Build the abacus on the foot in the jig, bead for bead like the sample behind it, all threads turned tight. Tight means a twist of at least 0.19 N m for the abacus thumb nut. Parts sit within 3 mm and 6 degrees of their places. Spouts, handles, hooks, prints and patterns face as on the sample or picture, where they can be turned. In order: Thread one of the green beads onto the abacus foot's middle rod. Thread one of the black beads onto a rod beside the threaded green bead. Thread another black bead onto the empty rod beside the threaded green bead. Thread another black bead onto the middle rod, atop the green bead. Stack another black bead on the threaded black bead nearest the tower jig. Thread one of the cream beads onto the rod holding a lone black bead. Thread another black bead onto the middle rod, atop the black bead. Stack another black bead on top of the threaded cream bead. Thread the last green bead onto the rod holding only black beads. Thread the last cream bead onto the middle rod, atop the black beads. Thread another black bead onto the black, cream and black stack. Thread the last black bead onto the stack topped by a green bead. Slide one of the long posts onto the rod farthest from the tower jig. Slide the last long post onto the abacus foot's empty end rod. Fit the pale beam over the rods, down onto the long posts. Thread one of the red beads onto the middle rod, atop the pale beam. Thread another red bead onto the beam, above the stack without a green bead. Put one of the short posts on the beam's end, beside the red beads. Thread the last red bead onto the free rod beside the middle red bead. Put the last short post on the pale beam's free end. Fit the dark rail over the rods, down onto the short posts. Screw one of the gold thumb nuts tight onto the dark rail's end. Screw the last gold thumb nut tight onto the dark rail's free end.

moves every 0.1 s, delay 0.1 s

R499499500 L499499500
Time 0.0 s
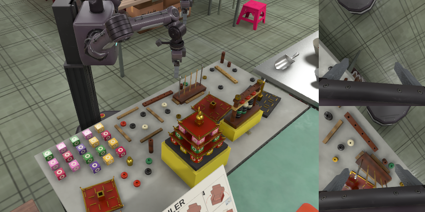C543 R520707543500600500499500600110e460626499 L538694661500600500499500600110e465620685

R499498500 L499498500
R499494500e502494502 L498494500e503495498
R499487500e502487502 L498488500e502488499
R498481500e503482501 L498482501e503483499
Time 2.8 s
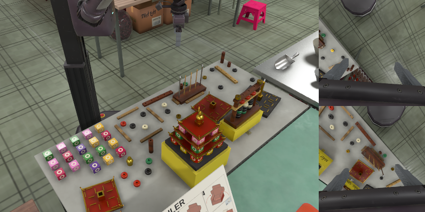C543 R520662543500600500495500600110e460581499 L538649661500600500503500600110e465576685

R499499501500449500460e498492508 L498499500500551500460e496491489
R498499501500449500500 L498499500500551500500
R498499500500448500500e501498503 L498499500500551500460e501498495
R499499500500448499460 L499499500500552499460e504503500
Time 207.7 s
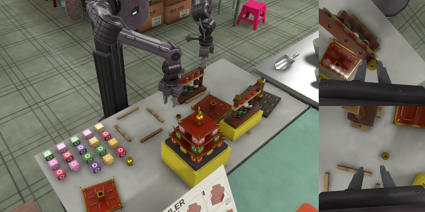C543 R513729503500600500585500448038e451621487 L557709557500600500521500598023e544595621

hold
L499499501500500500510
L499499501500500500509
hold
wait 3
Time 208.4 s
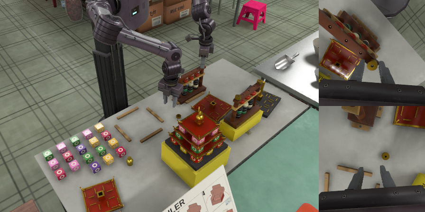C543 R513729503500600500586500448038e451621487 L557709557500600500521500598034e544595621

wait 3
L500500502
hold
L500499502
L500499502
hold
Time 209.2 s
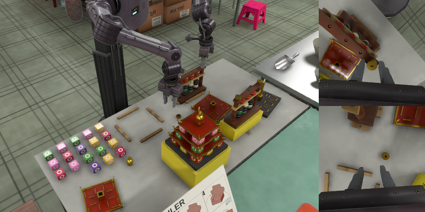C543 R512729503500600500586500448038e451621487 L557709557500600500521500598032e544596621

hold
L499499502500477500500
L499499502500454500500
L500500502500446500500
L500500502500446500500
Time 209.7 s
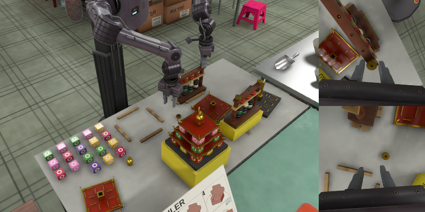C543 R512729503500600500586500448038e451621487 L557709558500600500498500600032e546598622

L499500501499446500500
L499499501499446500500
L499499502500446500500
L499500502500446500500
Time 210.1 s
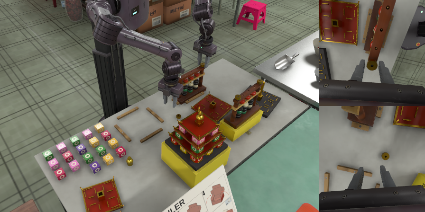C543 R513729503500600500586500448038e451621487 L557709558500600500425500566032e551605625

L500500501500446500500
L500499501500446500500
L499499501500446500500
L499500502500446500500e503512500
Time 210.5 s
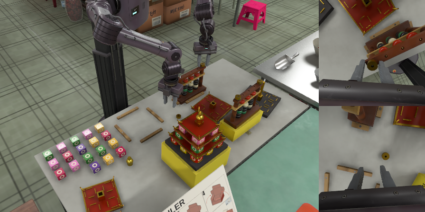C543 R513729503500600500586500448038e451621487 L557709557500600500402500480032e554612627

L499500502500446500500e501506498
L499499501500446500500e500503498
L499499501500446500500e499500498
L499499502500446500500
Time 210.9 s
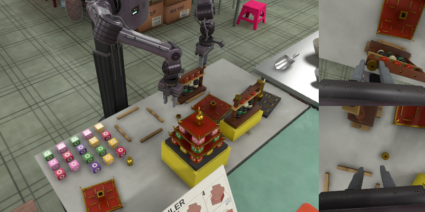C543 R513729503500600500586500448038e451620487 L557709557500600500448500415032e555615628

L500499502500446500500e499501497
L500500502500445500500e498498496
L499499501500446500500e499499498
L499499501500446500500e500504498
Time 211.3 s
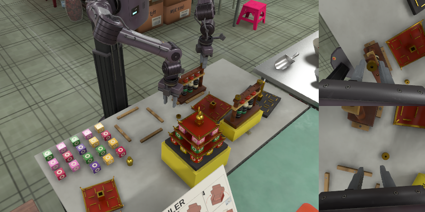C543 R513729503500600500586500448038e451621487 L557709558500600500527500404032e555614628

L500499502500445500500e499503496
L499500502500446500500e499501497
L499500501500446500500e499501497
L499499501500446500500e499499498
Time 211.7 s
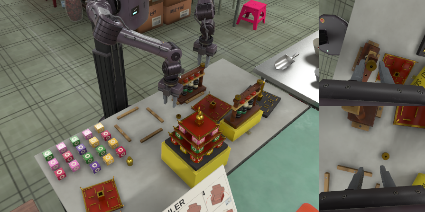C543 R513729503500600500586500448038e451621487 L557709558500600500589500454032e555615628

L499499502500446500500e500502499
L500499502500446500500e499501497
L500500502500445500500
L499499501500449500500e501509498
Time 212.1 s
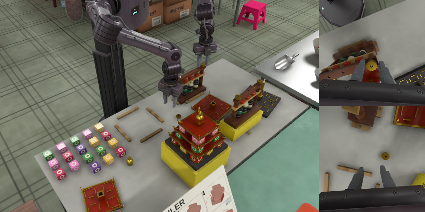C543 R512729503500600500586500448038e451621487 L557709558500600500594500534032e555615628

L499500502500469500500
L500499501499489500500
hold
L500499502500500500500
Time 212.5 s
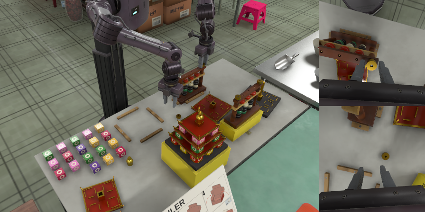C543 R513729503500600500586500448038e451621487 L557709557500600500567500575032e556617628

L499499502500500500468
hold
hold
L500500502
hold
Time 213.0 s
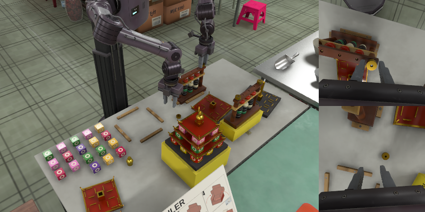C543 R512729503500600500586500448038e451621487 L557709557500600500566500575032e556617628

hold
hold
hold
L500500502500523500500
L500500502500546500500
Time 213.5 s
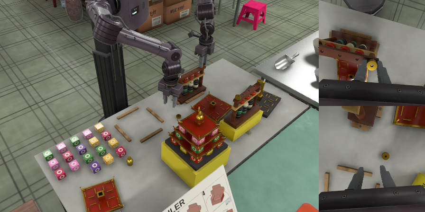C543 R512729503500600500586500448038e451621487 L557709557500600500566500575023e556617629

L500500502500555499500e494486493
L500500502500555499500
L500500502500555499500
L500500502500554499500e492486491
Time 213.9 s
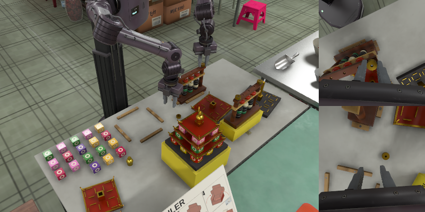C543 R512729503500600500586500448038e451621487 L557709557500600500600500509023e554612627

L500500502500554499500
L500500502500555499500
L500500502500555500500
L500500502500554500500
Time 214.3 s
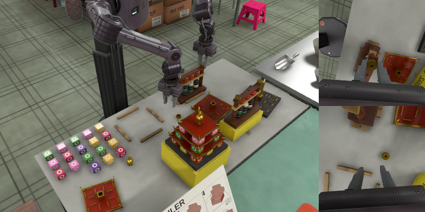C543 R512729503500600500586500448038e451621487 L557709557500600500581500441023e551606625

L500500502500554499500
L500500502500555499500e497498496
L500500502500555500500e501504499
L500500501500554500500e500503497
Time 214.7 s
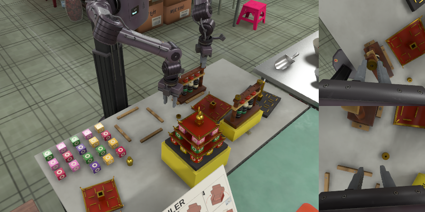C543 R512729503500600500586500448038e451621487 L557709558500600500501500400023e549602624

L500500501500555500500e499501497
L500500501500555500500e500502498
L500500501500554500500e500502498
L500500501500554500500e499501498
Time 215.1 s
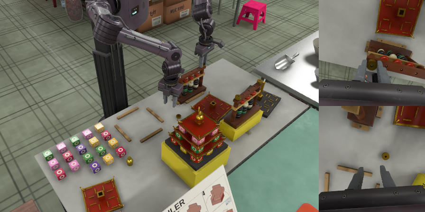C543 R512729503500600500586500448038e451621487 L557709558500600500434500425023e549602624

L500500501499555500500e500502499
L500500501499555500500e501503499
L500500501500554500500e499501497
L500500501500555500500e499501497
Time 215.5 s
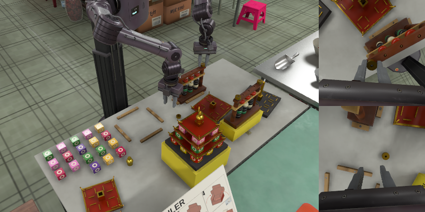C543 R512729503500600500586500448038e451621487 L557709558500600500400500507023e549602624

L499500501500555500500e500502499
L499500501500554500500e500502498
L499500501500555500500e499501498
L499500501500555500500
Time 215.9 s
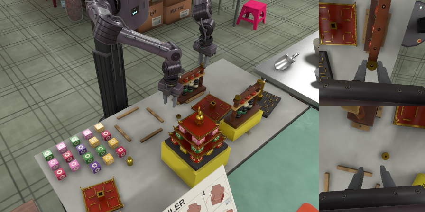C543 R513729503500600500586500448038e451621487 L557709558500600500430500571023e549602624

L499500501500554500500
L499500502500551500500
L499500502500532500500
L499500502500511500500
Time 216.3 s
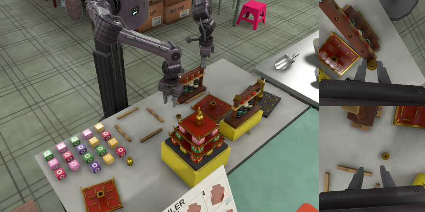C543 R512729503500600500586500448038e451621487 L557709558500600500514500599023e546598622

hold
hold
L499500502500500500510
L499500502500500500509
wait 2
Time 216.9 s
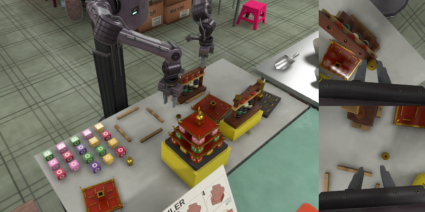C543 R513729503500600500586500448038e451621487 L557709558500600500523500597023e545597622

hold
L500499501
hold
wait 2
L500499501500477500500
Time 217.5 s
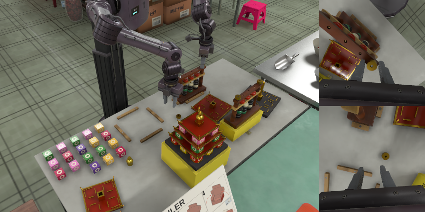C543 R512729503500600500586500448038e451621487 L557709558500600500523500597032e545597622

L500499501500454500500
L500500502500446500500
L500500502500446500500
L499499502500446500500
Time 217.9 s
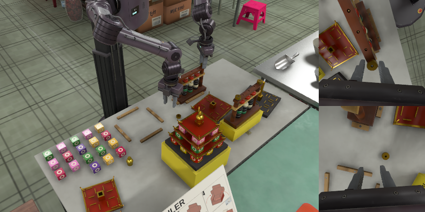C543 R512729503500600500586500448038e451621487 L557709557500600500470500595032e548601623

L499499502500446500500
L500499502500446499500
L499500501500446499500
L499500501499446500500
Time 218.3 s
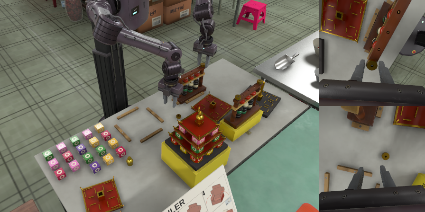C543 R512729503500600500586500448038e451621487 L557709558500600500410500543032e552608626

L499500502499446500500
L500499502500445500500
L499499501500446500500e501507498
L499499501500446500500e499502496
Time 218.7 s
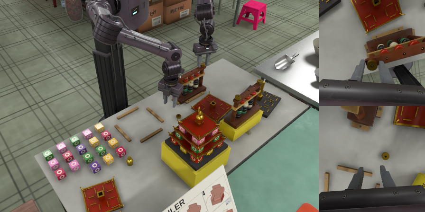C543 R513729503500600500586500448038e451621487 L557709558500600500407500462032e555615628

L499499501500446500500e499501497
L499500502500446500500e500503499
L499500502500446500500e499500498
L499499502500446500500
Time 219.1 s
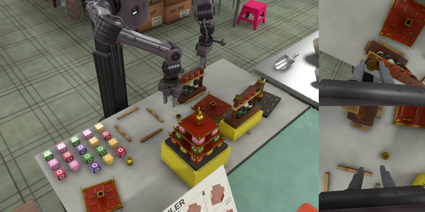C543 R512729503500600500586500448038e451621487 L557709558500600500464500407032e555615628

L500499501500446500500e499501497
L500500501500446500500e499499498
L499499501500446500500e499499498
L499499502500445500500e499499498
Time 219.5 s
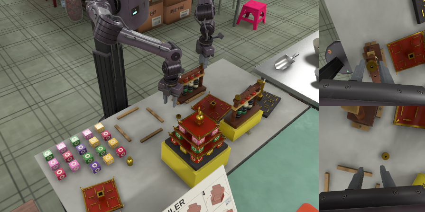C543 R513729503500600500586500448038e451621487 L557709558500600500544500410032e555615628

L500499502500446500500e499501497
L499499501500446500500e499502497
L499500502500446500500e500504498
L500499502500446500500e499500497
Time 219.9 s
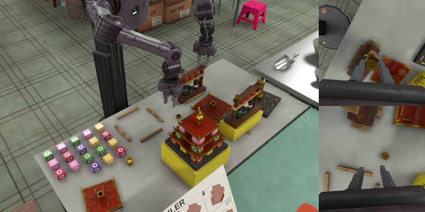C543 R512729503500600500586500448038e451621487 L557709558500600500596500471032e555615628

L500499502500446500500e500502499
L499499501500446500500e499501498
L499500501500449500500
L499499501500468500500e500504498
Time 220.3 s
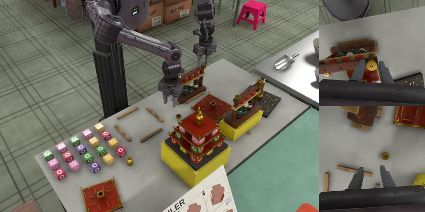C543 R512729503500600500586500448038e451621487 L557709558500600500586500550032e555615628

hold
L500499502
hold
L500499502500500500468
hold
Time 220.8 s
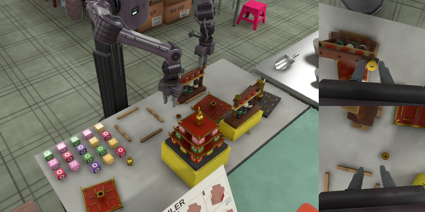C543 R512729503500600500586500448038e451621487 L557709558500600500569500573032e555616628

hold
hold
hold
hold
hold
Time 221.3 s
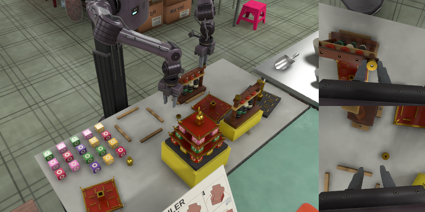C543 R512729503500600500586500448038e451621487 L557709558500600500569500573023e555616628

hold
L499500502500522499500
L499500502499544500500
L499500502500551500500e495487495
L499500502500551500500
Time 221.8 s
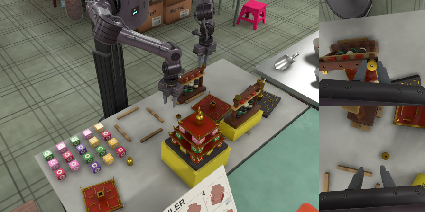C543 R512729503500600500586500448038e451621487 L557709558500600500588500547023e555614628

L500500502500552500500
L500500502500552500500e492487492
L500500502500551499500
L500500502500551499500
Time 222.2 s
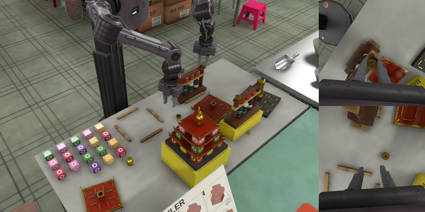C543 R512729503500600500586500448038e451621487 L557709557500600500596500471023e552608626

L500500502500552500500
L500500502500552500500
L500500502500551500500e496496495
L500500502500551500500e499501497
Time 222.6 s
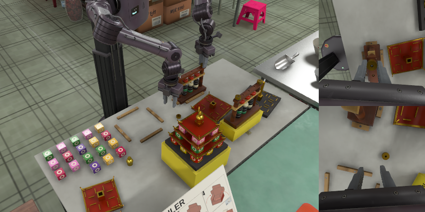C543 R512729503500600500586500448038e451621487 L557709558500600500547500412023e549602624

L500500501500552500500e501504499
L500500501500552500500
L500500501500551500500e499501497
L500500501499552500500e502505500
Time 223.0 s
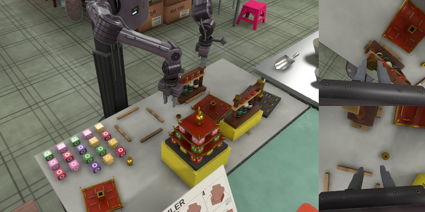C543 R513729503500600500586500448038e451621487 L557709558500600500472500404023e549602623

L500500501499552500500e500502499
L500500501500552500500e499501498
L500500501500552500500e500503497
L500500501499552500500e500501498
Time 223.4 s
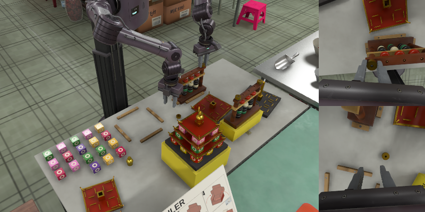C543 R512729503500600500586500448038e451621487 L557709558500600500408500461023e549602624

L500500501499552500500e499500498
L500500501500552500500e501504499
L500500501500551500500
L499500501500551500500e499500498
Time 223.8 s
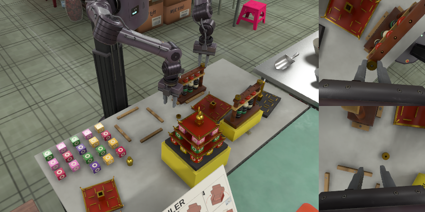C543 R512729503500600500586500448038e451621487 L557710558500600500407500537023e549602624

L499500502500552500500e501503500
L499500501500552500500
L499500501500552500500
L499500501500549500500
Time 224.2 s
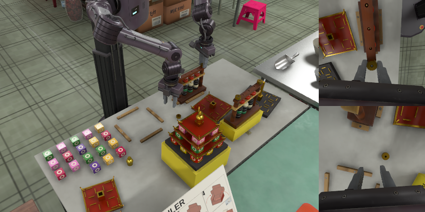C543 R513729503500600500586500448038e451621487 L557710558500600500460500592023e548601623

L500500502500531500500
L500499502500511500500
hold
hold
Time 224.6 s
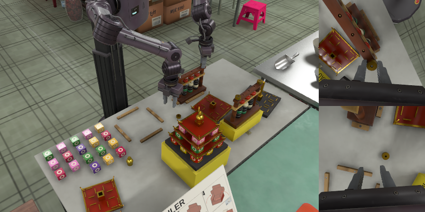C543 R512729503500600500586500448038e451621487 L557710558500600500496500600024e545598622

L500499502500500500510
L500499502500500500508
hold
hold
hold
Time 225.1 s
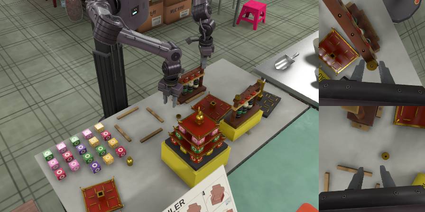C543 R512729503500600500586500448038e451621487 L557710558500600500496500600034e545597622

hold
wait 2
R506505499500500500503 L500490502500499500506
R514512497 L502479504500496500500
R519518495 L509475509499491500500
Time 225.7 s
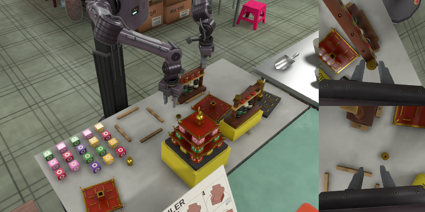C543 R513729503500600500586500448038e452621488 L557709558500600500496500600032e545597622

R522520495 L516478515499486500500
R518516496 L522487520500483500500
R513511497 L525497523500483500500
R506505498 L525507523500483500500e514515514
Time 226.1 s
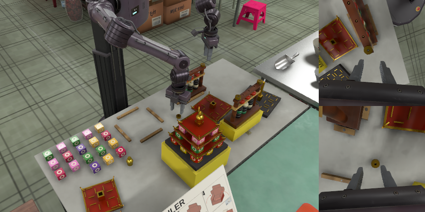C543 R522738500499600501586501448041e462626491 L564699563500600500476500597038e547593630

L523514521500483500500e517523513
R499499501 L521517519500484500500e516525511
L518516517500486500500e514524510
L514513514500491500500e510519506
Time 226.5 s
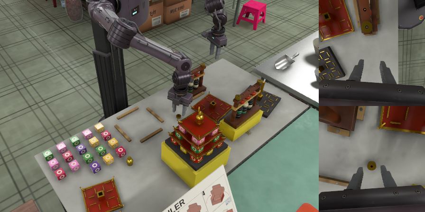C543 R524740499500600500586500448041e463627491 L574705572500600500453500588038e553600637

L510510511500495500500
L505505506
L501501502
hold
